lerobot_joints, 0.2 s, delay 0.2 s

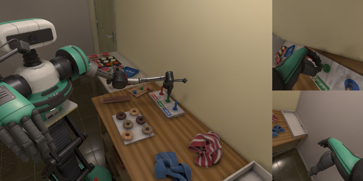R joints -5 132 36 100 117 -71 33, 447 -263 537, 0 0 -100, 100 0 0, 96, tips 15 -12 123, 21 106 124, 4 106 125, -13 107 122, -28 104 102. L joints 40 38 11 50 -16 -90 77, 431 690 105, -1 1 -100, 37 -93 -1, 9, tips 16 -35 124, 23 -58 125, 7 -60 125, -10 -42 58, -21 -41 52. Torso joints 373. Base. Camera 785 -367 841, -44 71 -55, 85 53 0
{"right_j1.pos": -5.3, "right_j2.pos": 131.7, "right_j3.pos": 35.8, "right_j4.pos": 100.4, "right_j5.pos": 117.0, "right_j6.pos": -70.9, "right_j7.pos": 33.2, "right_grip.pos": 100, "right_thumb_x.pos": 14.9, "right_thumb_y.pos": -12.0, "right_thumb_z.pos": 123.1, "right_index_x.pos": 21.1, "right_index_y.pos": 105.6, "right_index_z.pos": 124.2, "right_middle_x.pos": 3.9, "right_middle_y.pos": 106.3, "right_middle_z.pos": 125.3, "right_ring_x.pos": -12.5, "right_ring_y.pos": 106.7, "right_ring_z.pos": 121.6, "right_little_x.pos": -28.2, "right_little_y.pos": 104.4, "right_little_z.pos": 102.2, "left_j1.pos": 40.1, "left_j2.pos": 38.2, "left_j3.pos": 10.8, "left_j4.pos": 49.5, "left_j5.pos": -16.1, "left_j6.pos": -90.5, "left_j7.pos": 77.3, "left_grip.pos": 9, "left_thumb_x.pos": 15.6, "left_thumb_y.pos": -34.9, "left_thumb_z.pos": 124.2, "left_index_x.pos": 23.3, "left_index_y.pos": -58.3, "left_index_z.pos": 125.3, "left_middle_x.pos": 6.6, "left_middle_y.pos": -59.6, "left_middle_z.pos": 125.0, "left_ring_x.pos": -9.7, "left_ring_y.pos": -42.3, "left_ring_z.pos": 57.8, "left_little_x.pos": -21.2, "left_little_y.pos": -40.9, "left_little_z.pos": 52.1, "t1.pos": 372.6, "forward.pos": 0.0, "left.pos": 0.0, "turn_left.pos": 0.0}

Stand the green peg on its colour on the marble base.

{"right_j1.pos": -5.3, "right_j2.pos": 131.8, "right_j3.pos": 35.9, "right_j4.pos": 100.4, "right_j5.pos": 117.0, "right_j6.pos": -70.9, "right_j7.pos": 33.3, "right_grip.pos": 100, "right_thumb_x.pos": 14.9, "right_thumb_y.pos": -12.0, "right_thumb_z.pos": 123.1, "right_index_x.pos": 21.1, "right_index_y.pos": 105.6, "right_index_z.pos": 124.3, "right_middle_x.pos": 3.9, "right_middle_y.pos": 106.3, "right_middle_z.pos": 125.3, "right_ring_x.pos": -12.6, "right_ring_y.pos": 106.7, "right_ring_z.pos": 121.6, "right_little_x.pos": -28.2, "right_little_y.pos": 104.3, "right_little_z.pos": 102.2, "left_j1.pos": 39.9, "left_j2.pos": 38.0, "left_j3.pos": 10.8, "left_j4.pos": 49.1, "left_j5.pos": -16.1, "left_j6.pos": -89.9, "left_j7.pos": 77.6, "left_grip.pos": 0, "left_thumb_x.pos": 15.4, "left_thumb_y.pos": -41.4, "left_thumb_z.pos": 122.4, "left_index_x.pos": 23.3, "left_index_y.pos": -56.7, "left_index_z.pos": 124.6, "left_middle_x.pos": 6.3, "left_middle_y.pos": -55.3, "left_middle_z.pos": 123.3, "left_ring_x.pos": -9.8, "left_ring_y.pos": -42.5, "left_ring_z.pos": 57.6, "left_little_x.pos": -21.3, "left_little_y.pos": -41.0, "left_little_z.pos": 52.6, "t1.pos": 372.5, "forward.pos": 0.0, "left.pos": 0.0, "turn_left.pos": 0.0}
